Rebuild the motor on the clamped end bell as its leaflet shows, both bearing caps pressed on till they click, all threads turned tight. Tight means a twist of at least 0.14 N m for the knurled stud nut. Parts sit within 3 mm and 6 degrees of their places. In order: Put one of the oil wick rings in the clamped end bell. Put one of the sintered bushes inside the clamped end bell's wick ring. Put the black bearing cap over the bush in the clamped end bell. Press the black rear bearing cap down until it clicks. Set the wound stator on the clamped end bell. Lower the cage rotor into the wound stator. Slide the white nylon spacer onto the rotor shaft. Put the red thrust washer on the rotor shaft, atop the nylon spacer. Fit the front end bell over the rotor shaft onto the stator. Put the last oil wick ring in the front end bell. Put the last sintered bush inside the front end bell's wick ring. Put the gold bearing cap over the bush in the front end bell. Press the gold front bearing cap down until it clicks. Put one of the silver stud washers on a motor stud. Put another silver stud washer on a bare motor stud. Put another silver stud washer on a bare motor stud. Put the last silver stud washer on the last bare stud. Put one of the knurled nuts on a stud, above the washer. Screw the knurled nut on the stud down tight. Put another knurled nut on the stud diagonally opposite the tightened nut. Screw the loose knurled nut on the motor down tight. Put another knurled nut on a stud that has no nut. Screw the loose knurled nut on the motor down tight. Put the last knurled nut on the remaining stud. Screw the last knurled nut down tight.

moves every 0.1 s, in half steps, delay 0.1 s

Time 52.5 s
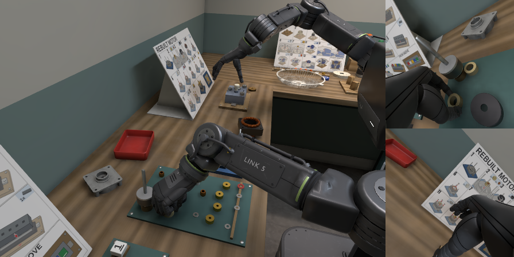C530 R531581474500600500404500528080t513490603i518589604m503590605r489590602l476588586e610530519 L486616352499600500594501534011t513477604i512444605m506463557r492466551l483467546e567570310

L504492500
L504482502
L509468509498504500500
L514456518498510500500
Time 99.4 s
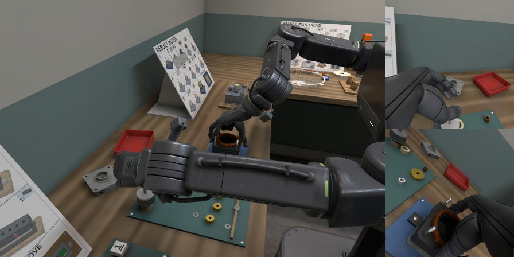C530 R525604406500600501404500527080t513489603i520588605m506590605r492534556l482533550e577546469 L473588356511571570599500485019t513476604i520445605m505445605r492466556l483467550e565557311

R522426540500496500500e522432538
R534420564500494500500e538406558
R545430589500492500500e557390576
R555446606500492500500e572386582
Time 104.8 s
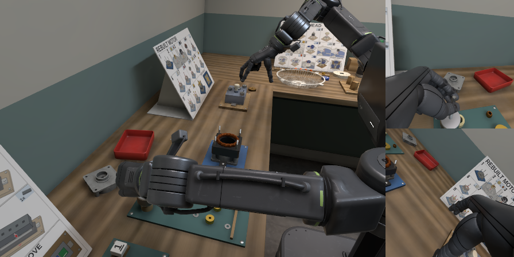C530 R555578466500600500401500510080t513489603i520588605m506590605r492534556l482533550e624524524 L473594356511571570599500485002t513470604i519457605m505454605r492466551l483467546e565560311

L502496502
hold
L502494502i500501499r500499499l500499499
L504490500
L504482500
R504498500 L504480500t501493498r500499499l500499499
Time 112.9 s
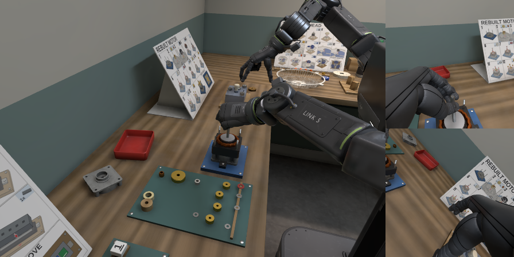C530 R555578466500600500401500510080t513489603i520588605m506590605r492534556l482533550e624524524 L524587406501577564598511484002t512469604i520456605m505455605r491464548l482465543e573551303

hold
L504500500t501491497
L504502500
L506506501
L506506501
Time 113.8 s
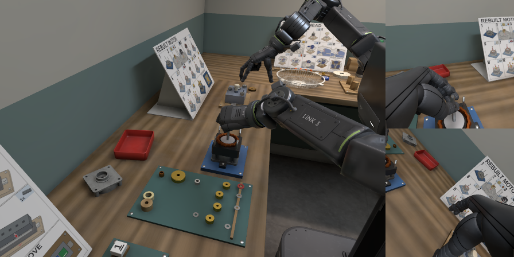C530 R555578466500600500401500510080t513489603i520588605m506590605r492534556l482533550e624524524 L525589406501577564598511485001t513469604i520456605m505455605r491464548l482465543e573552303

Lt500498499i500501500m500502499
Lt500501500i500499500m500499500
Lt500501500i500498500m500499500
Lt500501500i500497500m500498500
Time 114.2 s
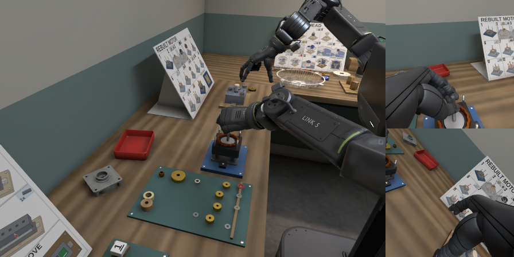C530 R555578466500600500401500510080t513489603i520588605m506590605r492534556l482533550e624524524 L525590406501577564598511484004t512471604i520455605m505454605r491464548l482465543e573552303

Lt500502500i500497500m500497500
Lt500506500i500493500m500492500r500501501l500500501
Li500493500r500501504l500501503
Lt500503500i500494500r500501503
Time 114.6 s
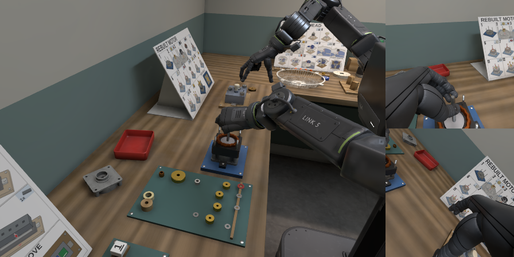C530 R555578466500600500401500510080t513489603i520588605m506590605r492534556l482533550e624524524 L525590406501577564598511484015t512475604i520449605m505447605r491465549l481466544e573552303

Ll501502503
Lr501502503l501501503
hold
Lr500501503
Ll500500502
hold
Lr500499501
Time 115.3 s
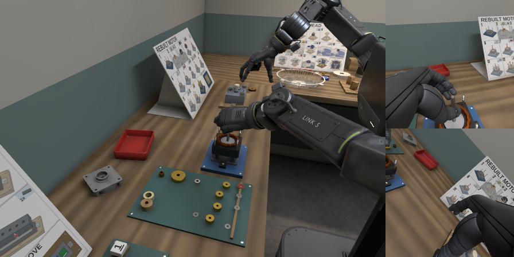C530 R555578466500600500401500510080t513489603i520588605m506590605r492534556l482533550e624524524 L525590406501577564598511484018t512476604i520446605m506445605r492467554l482467549e573552303

hold
Lt500501501i500498501m500501499
Lt500508502i499490502m499507495
Lt500520502i498477502m499516481
Lt500529499i495472499m499517467r500500501
Lt501527497i496475496m501510468
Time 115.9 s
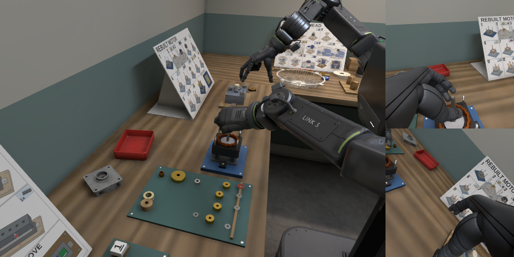C530 R555578466500600500401500510080t513489603i520588605m506590605r492534556l482533550e624524524 L525590406501577564598511484032t512488607i519430608m504457594r492466555l482467550e573552303

Li495486496m501504478
hold
Lt500503499m500501495
Lm500499496
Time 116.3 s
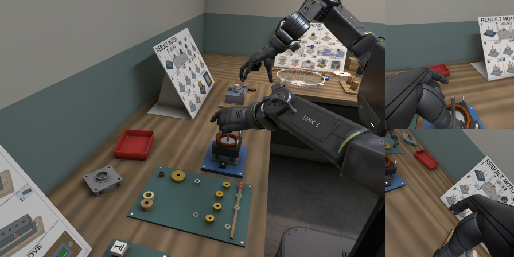C530 R555578466500600500401500510080t513489603i520588605m506590605r492534556l482533550e624524524 L525590406501577564598511484059t513510603i513411604m505464566r492466556l482467550e573552303

hold
Lm500499499
hold
L502498500498502502500t500495501i500505501
L500492498494506501500t500488502i500513502
L497482494486510503500t500484501i500517501
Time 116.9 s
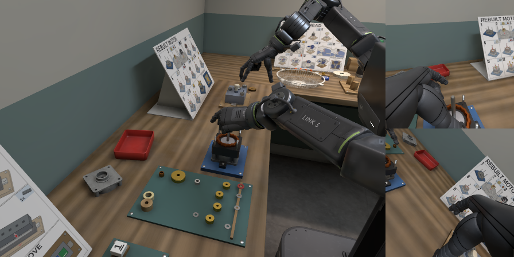C530 R555578466500600500401500510080t513489603i520588605m506590605r492534556l482533550e624524524 L525590406502577564598511484057t513508604i513414604m505463563r492466556l482467550e573552303

L486482482480512502500t500486500i500514500e500472504
L475492469478514504500t500489500i500512500e504474500
L461516452476516504500t500489500i500512500
L450534437476516504500t500486500i500512500
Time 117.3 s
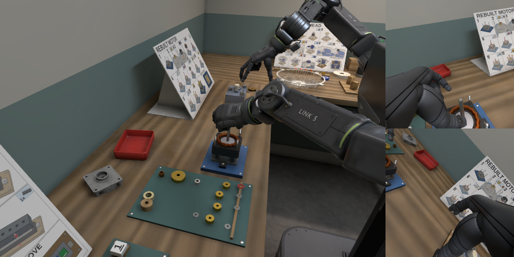C530 R555578466500600500401500510080t513489603i520588605m506590605r492534556l482533550e624524524 L521589401505584553596510474029t513490605i513434605m505463563r492466556l482467550e573548304

L443550428476516502500t500488500i500511500
L442556424476516502500t500491500i500505500
L442560424476516504500t500497500i500504500
L441562426476516504500t500501500i500501500
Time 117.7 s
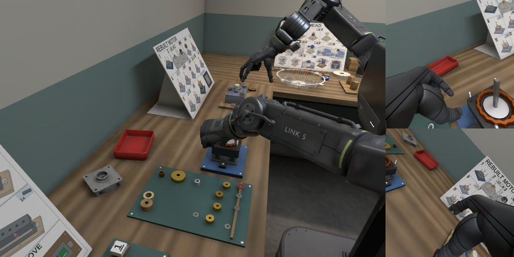C530 R555578466500600500401500510080t513489603i520588605m506590605r492534556l482533550e624524524 L511598389509591541593507464013t513478605i513443605m505463563r492466556l482467550e574550303

L450558437474516503500t500496499i500506499m500500499r500500499l500500499
L459552450474516503500t500499500i499500500m500501500r500500499l501500500
L473542465473516505500t500494499i500504499m500500499l500500499
L484534478475516506500t499500500i500498500m500500501r500500501l500500501e480494520
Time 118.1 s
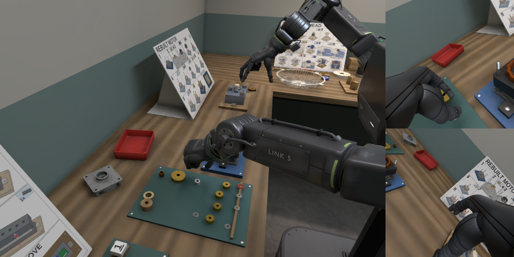C530 R555578466500600500401500510080t513489603i520588605m506590605r492534556l482533550e624524524 L504608379511596527589503455009t513476604i513446605m505464562r492466555l482467550e572551305

L493522489481512504500
hold
L500504500t500501500
hold
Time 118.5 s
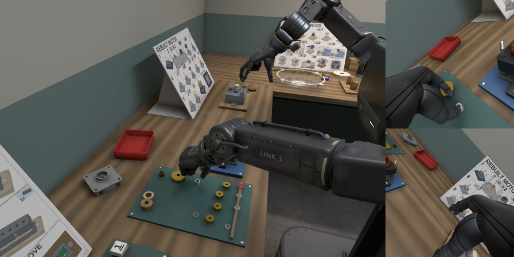C530 R555578466500600500401500510080t513489603i520588605m506590605r492534556l482533550e624524524 L503610378510598519587500450010t512476604i513445605m505463563r492466556l482467550e570551306

hold
hold
L502506500
L504516500
L504524498
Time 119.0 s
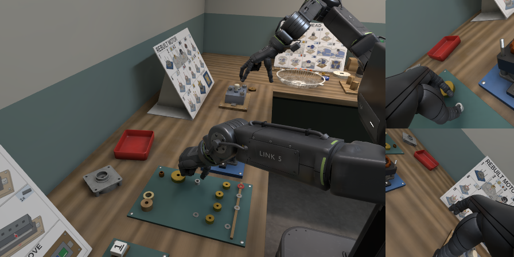C530 R555578466500600500401500510080t513489603i520588605m506590605r492534556l482533550e624524524 L503612378510598518587500450010t512477604i513445605m505463563r492466556l482467551e570551306

L504526500
L502524500
L502518500
L502512500
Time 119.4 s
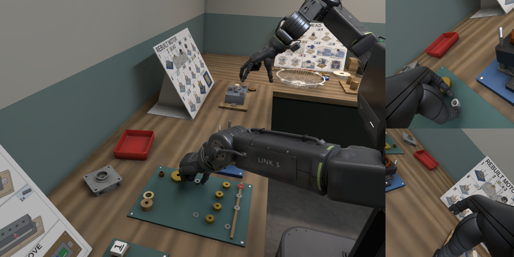C530 R555578466500600500401500510080t513489603i520588605m506590605r492534556l482533550e624524524 L503616378510598518587500450010t512477604i513445605m505463563r492466556l482467551e569552307

L502504500
hold
Lt500498500i499501500
Lt500496500i499503500
Li500503500
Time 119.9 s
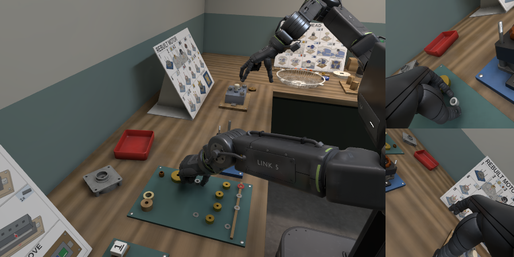C530 R555578466500600500401500510080t513489603i520588605m506590605r492534556l482533550e624524524 L503617378510598518587500450009t512476604i513445605m505463563r492466556l482467551e569552307

Lt500496500i500504500
Lt500497500i500504500
Lt500497500
Lt501500500i500501500
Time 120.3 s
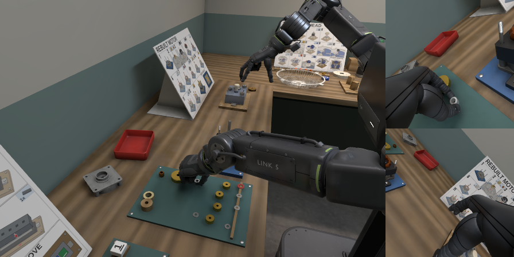C530 R555578466500600500401500510080t513489603i520588605m506590605r492534556l482533550e624524524 L503617378510598518587500450004t512472604i513448605m505463563r492466556l482467551e569552307

Lt501495498i501505498m500500498r500500498l501500499
Lt501494498i501506498m500500497l501500498
Lt500493498i501506498r500500497
Lm500500497l501500498
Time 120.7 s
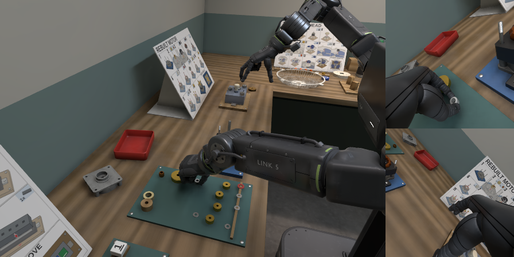C530 R555578466500600500401500510080t513489603i520588605m506590605r492534556l482533550e624524524 L503617378510598518587500450003t513472604i513450605m505463561r492466554l482467549e569552307

Lm500500497r500500498l500500498
Lr500500498l500500498
Lm500500497r500500498l500500498
hold
L504492500m500500498r500499498l500499498
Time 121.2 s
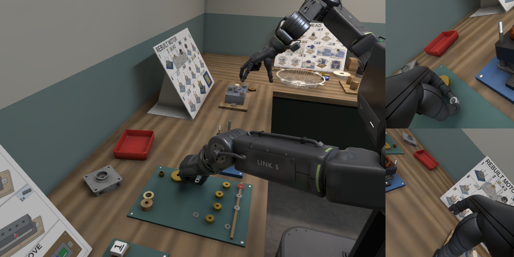C530 R555578466500600500401500510080t513489603i520588605m506590605r492534556l482533550e624524524 L503617378510598518587500450003t513471604i513450605m505463557r492466551l482467546e569552307

L504484502
L507470507
L512456515
L523440529m500500499r500499499
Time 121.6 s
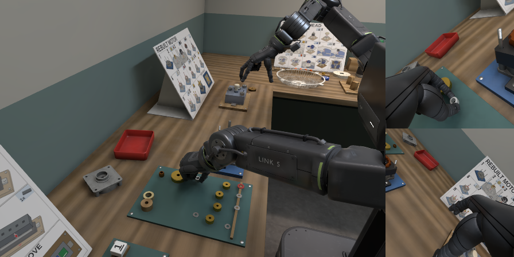C530 R555578466500600500401500510080t513489603i520588605m506590605r492534556l482533550e624524524 L503614378510598518587500450002t513471604i513450605m505463556r492466550l482466545e570552307

L535424546
L546412559e499462508
L555408570e494456516
L559408574e490452523
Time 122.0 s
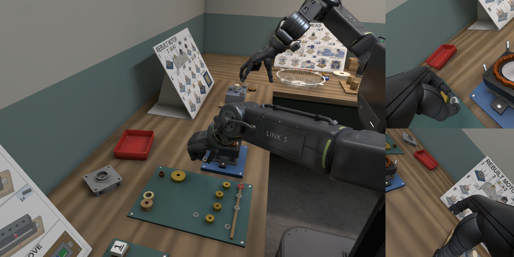C530 R555578466500600500401500510080t513489603i520588605m506590605r492534556l482533550e624524524 L509602385510598518587501450002t513471604i513450605m505463555r492465549l482466545e570548307

L560410577
L559414574
L555424568
L550442559
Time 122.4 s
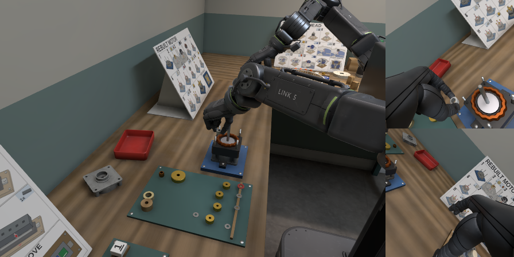C530 R555578466500600500401500510080t513489603i520588605m506590605r492534556l482533550e624523524 L519586399510598518587501450002t513471604i513450605m505463555r492465549l482466545e568539311

L541462550
L530484537
L520502524
L511510511
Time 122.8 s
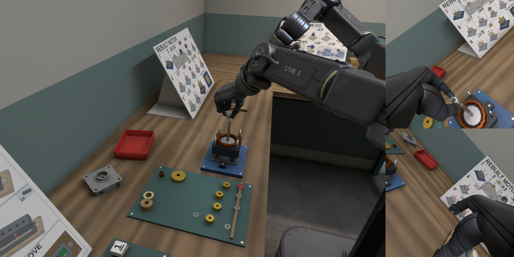C530 R555578466500600500401500510080t513489603i520588605m506590605r492534556l482533550e624523524 L524581406510598518587500450002t513471604i513450605m505463555r492465549l482466545e567536315

hold
hold
hold
hold
L502504498
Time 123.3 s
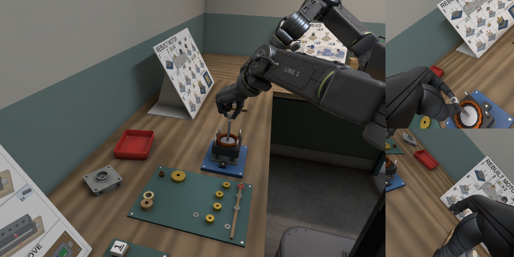C530 R555578466500600500401500510080t513489603i520588605m506590605r492534556l482533550e624523524 L525583407510598518587500450002t513471604i513450605m505463555r492465549l482466545e566536315

L504508498e500498504
L504510498
L504508498
L502506500
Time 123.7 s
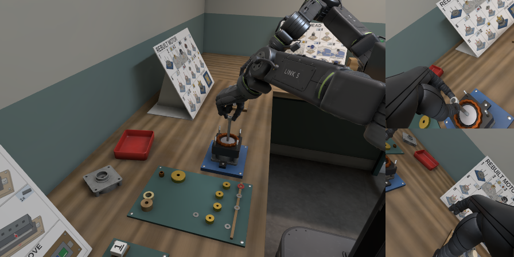C530 R555578466500600500401500510080t513489603i520588605m506590605r492534556l482533550e624524524 L525584406510598518587500450002t513471604i513450605m505463555r492465549l482466545e566536315

L502506500
hold
hold
hold
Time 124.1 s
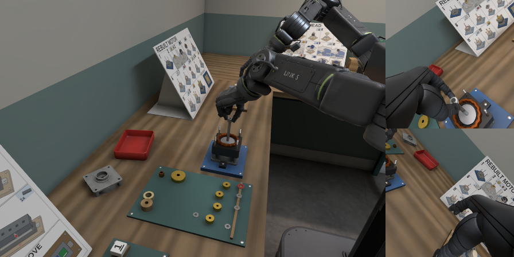C530 R555578466500600500401500510080t513489603i520588605m506590605r492534556l482533550e624524524 L525585406510598518587500450002t513471604i513450605m505463555r492465549l482466545e566536315

hold
L502506500
L502516500
L502528500
L502538498
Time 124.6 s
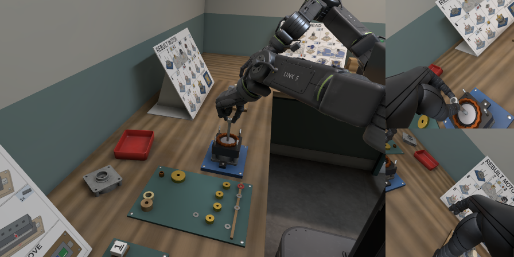C530 R555578466500600500401500510080t513489603i520588605m506590605r492534556l482533550e624524524 L525586406510598518587500450002t513471604i513450605m505463555r492465549l482466545e566536315

L502546498
L502550498
L502548500
L502542500
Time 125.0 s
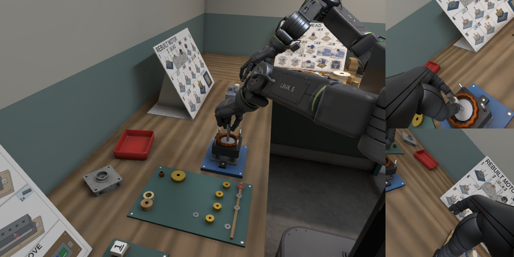C530 R555578466500600500401500510080t513489603i520588605m506590605r492534556l482533550e624524524 L525593406510598518587500450002t513471604i513450605m505463555r492465549l482466545e565539315

L502532500e493506505
L504522500
L504514500
Lt500495499i500504499
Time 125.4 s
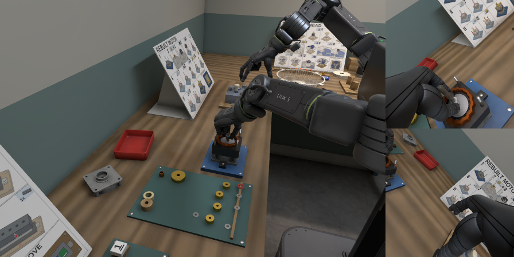C530 R555578466500600500401500510080t513489603i520588605m506590605r492534556l482533550e624523524 L525600406510598518587500450002t513471604i513450605m505463555r492465549l482466545e564541316

L502504500t500498500i500501500
Lt500501500i500499500
Lt500502500i500499500
Lt500502500i500498500
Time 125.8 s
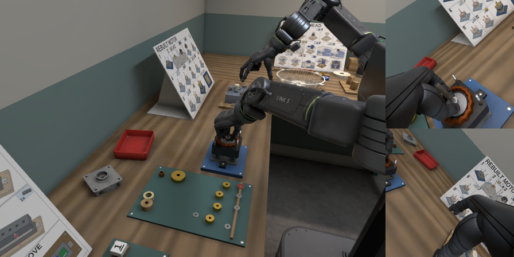C530 R555578466500600500401500510080t513489603i520588605m506590605r492534556l482533550e624523524 L525601406510598518587500450004t513472604i513449605m505463555r492465549l482466545e564542316

Lt500502500
hold
Lt500502500i500499500m500500502r500500502l500500501
Lt500502500i500499500l500500503
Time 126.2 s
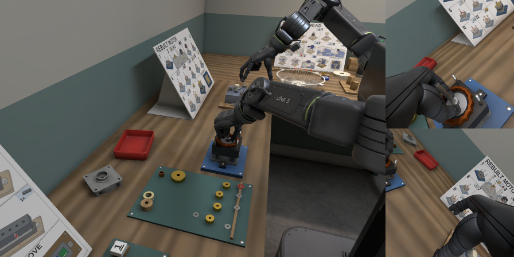C530 R555578466500600500401500510080t513489603i520588605m506590605r492534556l482533550e624523524 L525601406510598518587500450007t512475604i513447605m505463555r492465549l482466545e564542316

Lm500500506r500503503
Li499499500r500502503
Lm500500504r500501503l500500501
Li500499500r500500502l500500501
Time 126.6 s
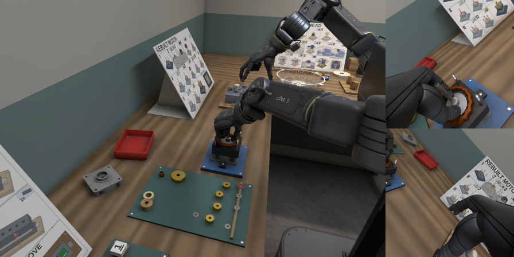C530 R555578466500600500401500510080t513489603i520588605m506590605r492534556l482533550e624523524 L525601406510598518587500450009t512476604i513445605m505463560r492467553l482466548e564542316

Lm500500502l500500501
Lr500500502l500500501
L502494498l500501502
L502484498
L502468500
L502452500
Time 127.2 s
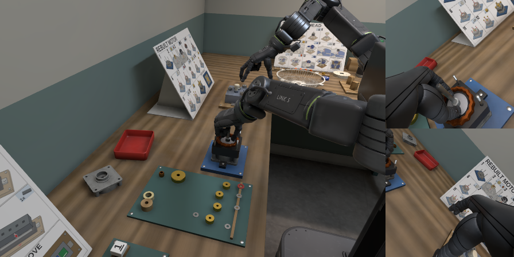C530 R555578466500600500401500510080t513489603i520588605m506590605r492534556l482533550e624523524 L525599406510598518587500450010t512476604i513445605m505463562r492467556l482467550e564541316

L502442500
L502438500
L502450500
L502468500
